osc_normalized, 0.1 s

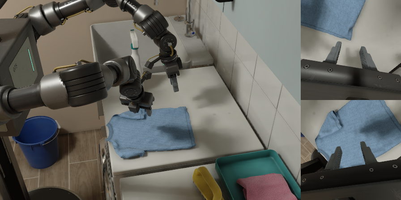R 537 -5 126, 14 40 -90, 95 -32 0, 48. L 663 161 126, 18 -2 -98, -18 98 -5, 47. Base. Camera 612 -1078 995, -3 80 -61, 100 2 -3

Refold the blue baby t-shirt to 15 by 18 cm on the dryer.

[-0.002, 0.064, -0.040, -0.003, -0.008, 0.050, 0.19, 0.029, 0.003, -0.045, 0.002, 0.006, -0.015, 0.19, 0.000, 0.000, 0.000]
